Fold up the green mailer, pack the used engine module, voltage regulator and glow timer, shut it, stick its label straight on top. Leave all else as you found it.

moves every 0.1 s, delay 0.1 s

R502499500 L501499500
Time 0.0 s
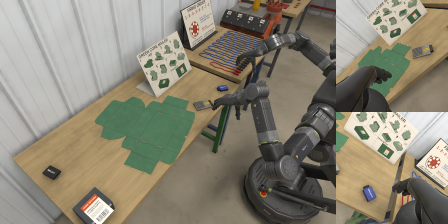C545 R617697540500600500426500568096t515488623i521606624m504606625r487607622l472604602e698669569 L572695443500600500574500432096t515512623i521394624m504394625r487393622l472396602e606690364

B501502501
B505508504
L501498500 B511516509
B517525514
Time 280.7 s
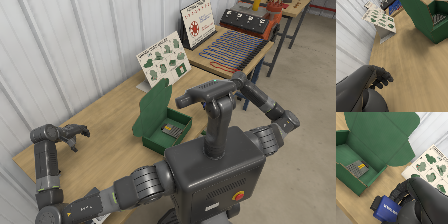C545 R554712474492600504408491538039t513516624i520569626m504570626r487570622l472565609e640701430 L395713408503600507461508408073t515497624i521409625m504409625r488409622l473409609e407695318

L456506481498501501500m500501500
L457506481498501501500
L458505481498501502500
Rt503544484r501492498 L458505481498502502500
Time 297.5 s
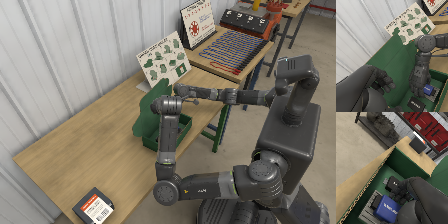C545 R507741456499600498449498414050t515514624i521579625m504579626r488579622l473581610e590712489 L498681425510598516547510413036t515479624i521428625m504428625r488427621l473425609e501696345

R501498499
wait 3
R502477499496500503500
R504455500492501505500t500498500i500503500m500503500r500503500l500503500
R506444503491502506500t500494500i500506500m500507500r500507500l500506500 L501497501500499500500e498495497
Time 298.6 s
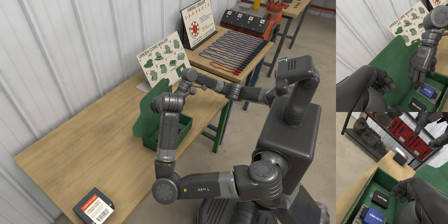C545 R516713464487598485438480424062t515508624i521585625m504586626r488586622l472588610e599708497 L498677430511598516557508418036t515479624i521428625m504428625r488427621l473425609e499689347

R537482538499519500500 L503481522498485498500e496469519
R538482538500519500500 L502479521498485498500e497465518
R537482537500519500500 L502480520499485497500e499465518
R537482536500519500500 L502480520499485497500e501465518
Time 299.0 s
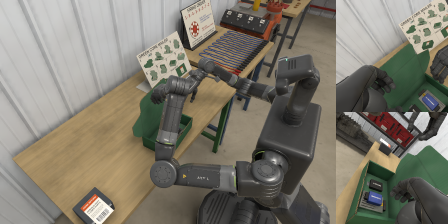C545 R531706480483598489420480444062t515508624i521585625m504586626r488586622l473588610e618707506 L499669439511598516574503432036t515479624i521428625m504428625r488427621l473425609e498676354

R535482536499519500500 L500481520499486498500e503465519
R534483535500518500500 L493482524499486498500e506470523
R531484531500516500500 L483485527499487498500
R520489519500510500500 L471491529499492499500
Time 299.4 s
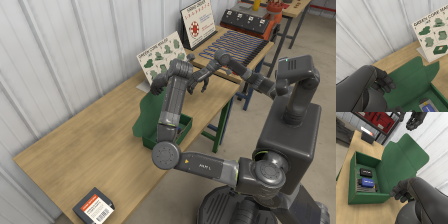C545 R543700493480598492409479464062t515508624i521585625m504586626r488586622l473588610e636702510 L495663448511598516584499446036t515479624i521428625m504428625r488427621l473425609e500663364

R509495508500505500500 L462501527500496500500t500497500i500503500m500503500r500502500l500503500e508488519
L464513520t500496500i500502500m500501500r500504500l500505500e504496510
L473521513t501484497i500508499m500504499l500504500
L486530506t500499500i500501500m500501500
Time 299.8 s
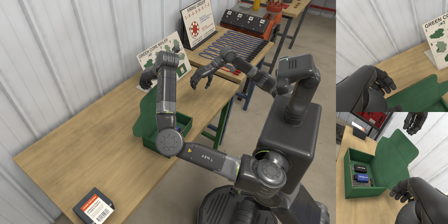C545 R545700496480598493408479468062t515508624i521585625m504586626r488586622l473588610e639701511 L482667457511598516586498449027t515473624i521431625m504430625r488431621l473429609e503661369

L496533501t501490498i500506499m500504500
L500523499t499506501i500498500m500501500
hold
R501498499 Lm500499500
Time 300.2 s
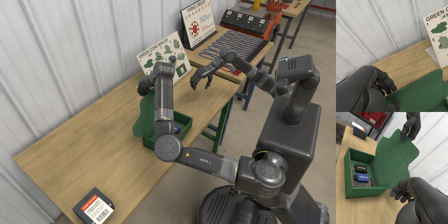C545 R545699496480598493408479468062t515508624i521585625m504586626r488586622l473588610e639701511 L480677458511598516586499449024t515472624i521433625m504432625r488431621l473429609e502667368

L501499498
Lt500499501i500501501m500502501r500502500l500503500
R500499498 Lt500496500i500503500m500504500r500504500l500505500
Lt500495500i500504500m500505500l500505500
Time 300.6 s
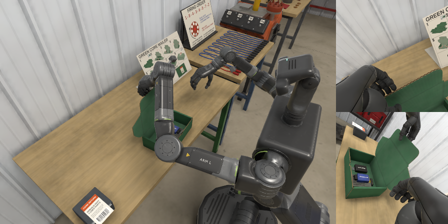C545 R545699496480598493408479468062t515508624i521585625m504586626r488586622l473588610e639701511 L480677458511598516586499449023t515472624i521434625m504435625r488434621l472433609e502667368

Lt500495500i500506500m500505500r500504500l500505500
Lt500496500m500505500r500504500l500505500
Lt500496500i500505500m500505500r500504500l500505500
Lt500496500i500506500m500505500r500504500l500505500
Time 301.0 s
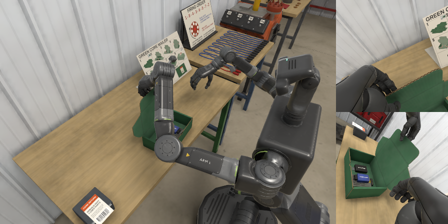C545 R545699496480598493408479468062t515508624i521585625m504586626r488586622l473588610e639701511 L480677458511598516586499449012t515467624i521440626m504441625r488439621l472439609e502667368

Lt500496500i500506500m500505500r500504500l500505500
Lt500496500i500506500m500505500r500504500l500505500
Lt500496500i500506500m500505500r500504500l500505500
Lt500496500i500505500m500505500r500504500l500504500
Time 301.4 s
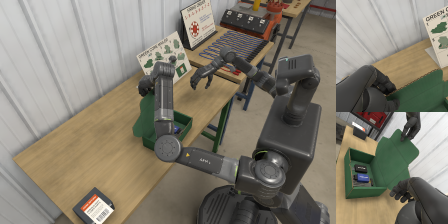C545 R545699496480598493408479468062t515508624i521585625m504586626r488586622l473588610e639701511 L480677458511598516586499449002t515463624i521446626m504446626r488443621l472445609e502667368

Lm500501499r500504500
Lt501489496i500507497m500503498r500508500l500505500
Lt503478490i499512494m500505496r500507500
Lt504470485i498516492m501508496r501505498
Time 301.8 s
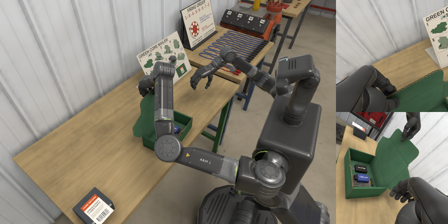C545 R545699496480598493408479468062t515508624i521585625m504586626r488586622l473588610e639701511 L480677458511598516586499449000t515462624i521449625m504448625r487449622l472449610e502667368

Lr501505498l502502499
Ll502503499
Lm500505498r501504498l500502499
Lr501504498
Li492514493l500501499
hold
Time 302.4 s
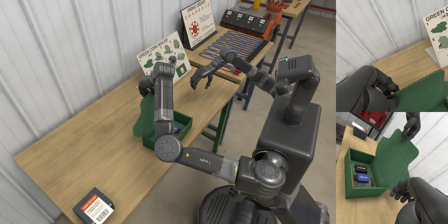C545 R545699496480598493408479468062t515508624i521585625m504586626r488586622l473588610e639701511 L480677458511598516586499449000t516462624i525450625m505449625r488449622l472450609e502667368

hold
Lt503469485i494516492l502502500
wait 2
Lt504470485i498515493r501505497l502503499
hold
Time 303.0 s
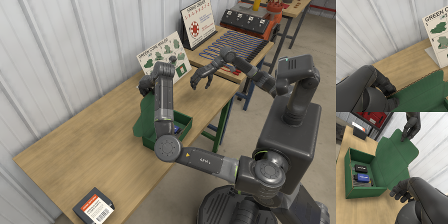C545 R545699496480598493408479468062t515508624i521585625m504586626r488586622l473588610e639701511 L480677458511598516586499449000t515462624i522450625m505449625r488449622l473450610e502667368

hold
Li493516492r500504498l500502499
L501498498
hold
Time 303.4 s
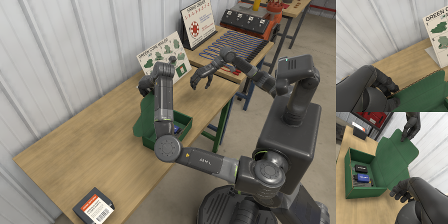C545 R545699496480598493408479468062t515508624i521585625m504586626r488586622l473588610e639701511 L480677458511598516586499449000t516462624i524450625m505449625r488449621l473450610e502667368

Li497515492r501505498l501502499
hold
Li499514493l502502499
Li502512495
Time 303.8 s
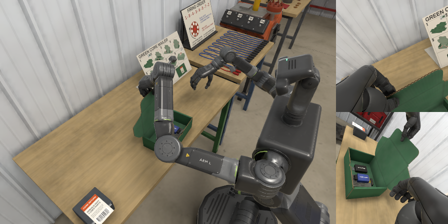C545 R545699496480598493408479468062t515508624i521585625m504586626r488586622l473588610e639701511 L480677458511598516586499449000t515462624i517450624m505449625r487449621l473450609e501667368

L502499497502500504500
L505499496506500510500
L507500495510499515500i499515493r501506497l500501499
L508501494511499517500
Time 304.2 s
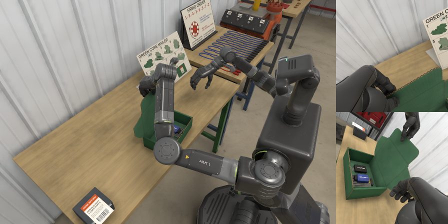C545 R545699496480598493408479468062t515508624i521585625m504586626r488586622l473588610e639701511 L481677457502598522585510449000t516461624i521449625m505449625r487450621l473450609e500671363

L508502494511499518500
L508503494511500518500e496514481
L509504494511500517500e497514482
L509505494511499517500
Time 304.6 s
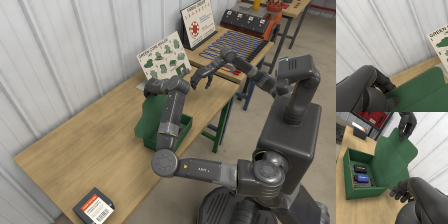C545 R545699496480598493408479468062t515508624i521585625m504586626r488586622l473588610e639701511 L483677456477590536579539452000t516460623i522448625m505449625r487450621l473448609e498677355

L509506494511499518500t502472486i497517492
L509508494511499518500
L508510494511499517500
L508511495511500517500i495519491
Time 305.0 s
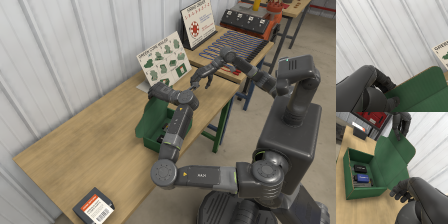C545 R545699496480598493408479468062t515508624i521585625m504586626r488586622l473588610e639701511 L486678454456575549566564461000t517461623i525448626m505449625r487450621l473448609e499685349

L507513496511500518500e504523489
L507514496511499518500e505523491
L505516495511499517500t502473487i499518492l502504499e507525491
L504518495511499517500e509527492
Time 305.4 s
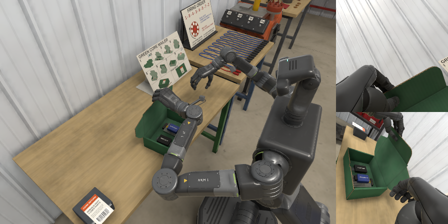C545 R545699496480598493408479468062t515508624i521585625m504586626r488586622l473588610e639701511 L490680452440553559546584472000t516460623i519447626m505448625r487449621l472447610e500693344

L504520496511499517500e509527493
L504521497511499517500e510526495
L502522497510499515500t500486495i498509496m500503498r501504498l500502499e510523496
L502524498509499512500t500499500i499500500m500501500r500501500l500499500e509520498
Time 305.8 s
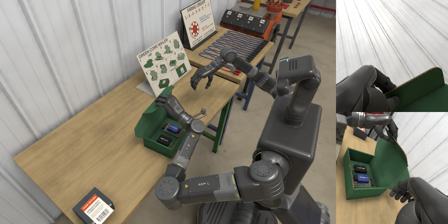C545 R545699495480598493408479468062t515508624i521585625m504586626r488586622l473588610e639701511 L492685451429527565523596485000t517460623i523448626m505448625r487449622l473448610e504702341

L501525498507499509500t500501500i500498500m500499500r500499500l500498500
L500523499504500506500t500501499i500498500m500499500r500499500l500497500
L498522500503500504500t500501499i500498500m500499499r500499499l500497500
L496521501502500504500t500502500i500498500m500499499r500499499l500497500
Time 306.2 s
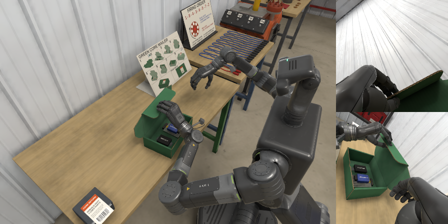C545 R545699496480598493408479468062t515508624i521585625m504586626r488586622l473588610e639701511 L493692450427512567511599493003t516462623i523445626m504444626r487445623l473446609e507708341

L495521502502499504500t500508500i500490499m500492499r500494499l499489500
L493520502502499504500t499510501i499490499m500492499r501494498
L493516502502500502500t499507501i498493499m500494498r501493498l500494500
L495509501t499501501i499499500l500498500
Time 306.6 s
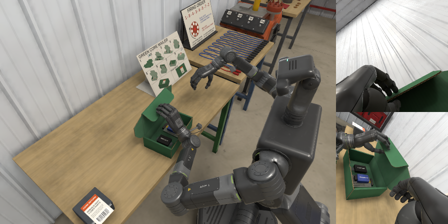C545 R545699496480598493408479468062t515508624i521585625m504586626r488586622l473588610e639701511 L492699451426504567504600497023t515472624i522435625m504432626r487432622l473435610e508711342

L497505500i499502500m500503498r501501499
Lt500498500m500505498r501503499
Li499504500m499507499r501504499
Lm499508499r501505499
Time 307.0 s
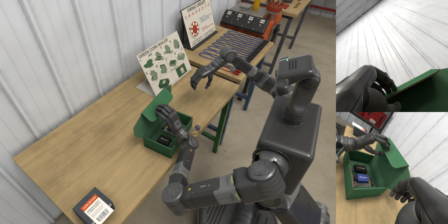C545 R545699496480598493408479468062t515508624i521585625m504586626r488586622l473588610e639701511 L491700452426504567504600498022t515470624i521434626m504431625r488432621l473434610e509711342

Lm500508499r500505500
Li500503499m500508498r500504500
Lm501508498r500504500
Li501500500m500508498r500504500
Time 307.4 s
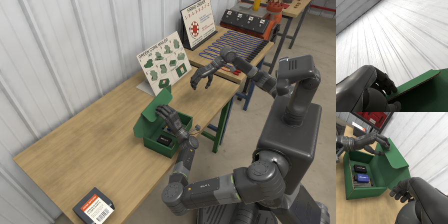C545 R545699496480598493408479468062t515508624i521585625m504586626r488586622l473588610e639701511 L491700452426504567504600498019t515470624i521438625m504434626r488435621l473434610e509711342

Lm500508497
L500498499499499498500t500505500i500493500m500503498r499497500l500495500
L505488496497497495500t500506500i500493500m501500498r499495500l500494500e497495500
L512475491495496491500m501498498r499494500e495492498
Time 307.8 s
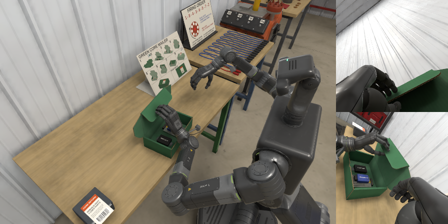C545 R545699496480598493408479468062t515508624i521585625m504586626r488586622l473588610e639701511 L492699451426506567505600497022t515472624i521435625m504435625r488435622l473432610e508711342

L519466483492497486500r500496500e494489494
R498498500497502500500t500505500i500496500m500495500r500496500l500497500 L521464476490499482500m500499500e492486491
R491496502490507499500t500510500i500490500m500490500r500490500l500492500 L514467473488500479500m500499501e490481490
R484495505483512499500t500512500i500488500m500488500r500488500l500490499 L504474474487501478500m500498501e489476489
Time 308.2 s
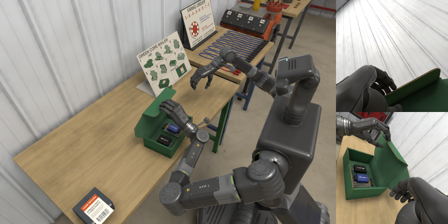C545 R544699496480598490407478470057t515511624i521583625m504583626r488584622l473585610e638702511 L499687444428529563527595486029t515476624i521431625m504433624r487430622l473429610e505705339

R479494507479515500500t500511500i500489500m500489500r500488499l500491499 L494481477487501479500m500498501e489474487
R478495508478516500500t500503500i500494500m500494500r500494499l500497500 L488487479488501480500e490474486
R478494508477517500500t500503500i500497500m500496500r500496500l500495500 L486488480488501481500e491473485
R478494508477517500500t500501500i500498500 L486488481488502480500e492472484
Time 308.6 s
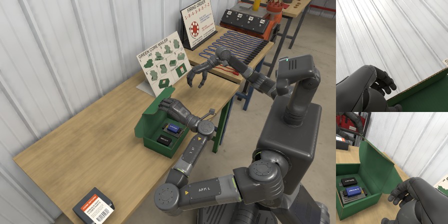C545 R535697498477591466403475498034t515521625i521570626m504571626r488571621l473576609e632704509 L497681435442560555553579470030t515476624i521431625m504431625r487430622l473429610e501694333

R478494507477517500500t500508498i500495499m500497499 L486488481489502480500e494473484
R478495507477517499500t500501500i500499500m500500499 L485490480490501479500
R478495507477517499500t500501500i500501500 L482492480490502479500
R478495507478517500500m500501500 L478495479493503477500
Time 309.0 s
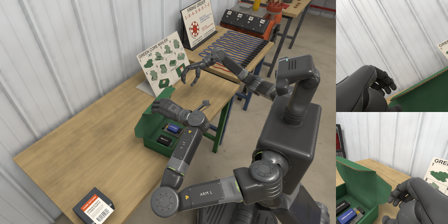C545 R526695501467576444406481529028t515525624i521567625m504569625r488570622l473572609e627707507 L492678427464581546571556458030t515476624i521431625m504431625r487430622l473429610e499684326

R477495507479516500500 L472499478497503474500
R478496505482513500500 L467506479503503473500
R482497503489509500500 L463513482510503474500
R486498502495505500500 L462520485516502476500
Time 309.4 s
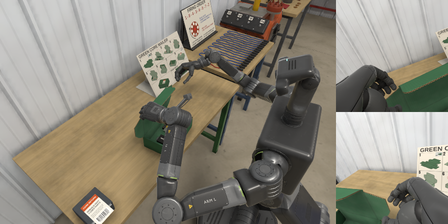C545 R515693503454558433415494552030t515525624i521569625m504569625r488570622l473572609e621710505 L479680418501588548585524454030t515476624i521431625m504431625r487430622l473429610e502685315

R489498501 L462523487519501478500
R491499501 L462524489520501479500
R491500502500500500500 L462525489520501480500e511520488
R492499501 L467522491517500483500e509517494
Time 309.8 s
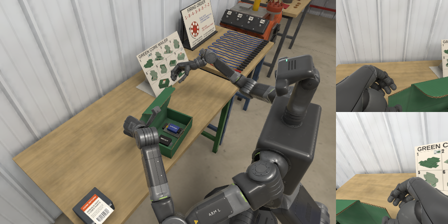C545 R510693504453557433416495554030t515525624i521569625m504569625r488570622l473572609e617709504 L464689414527566570589509456030t515476624i521431625m504431625r487430622l473429610e507694307

L482512494510499490500
L496502498
hold
R502499501
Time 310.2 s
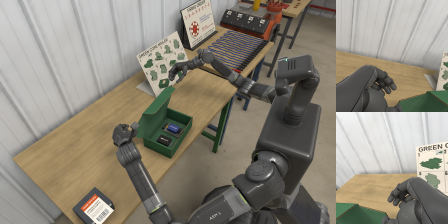C545 R509692504453557433416495554030t515525624i521569625m504569625r488570622l473572609e616709504 L459692413532557576590505458030t515476624i521431625m504431625r487430622l473429610e509696306

hold
hold
L501500501
hold
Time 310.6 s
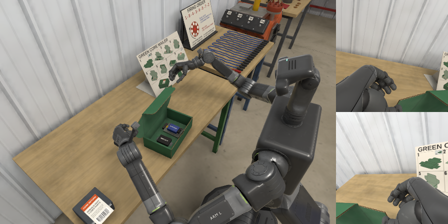C545 R509693504453557433416495554030t515525624i521569625m504569625r488570622l473572609e616709504 L459692413532557575591505458030t515476624i521431625m504431625r487430622l473429610e509696307

hold
L501499500
hold
R501500499t500501500i500498500m500499500r500498500l500498500 L501500501t500498500i500502500m500501500r500502500l500501500
R496506492t500505500i500495500m500496500r500494500l500495500 L505505508t500495500i500505500m500504500r500505500l500504500
R491513483501499501500l500495500 L511513518500501501500t500495500r500505500
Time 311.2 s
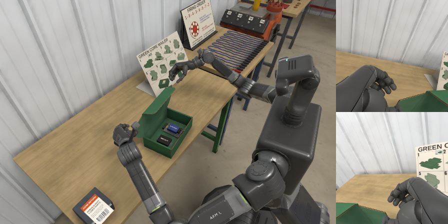C545 R509693504453557433416495554028t515525624i521568625m504569625r488568622l473571609e616709504 L459693414532557575591506458028t515475624i521432625m504432625r487431622l473429610e509697307

R487518476t500504500i500496500m500496500 L515518525t500496500i500504500m500504500r500504500l500504500
R487518476t500503499m500499500 L514518526501501501500t500495499i500502499m500501500
R491513483500500501500t500499500l500499500 L510513518t500499500i500501500
Rt500503499i500498499m500499500 Lt500496499i500502500m500501500
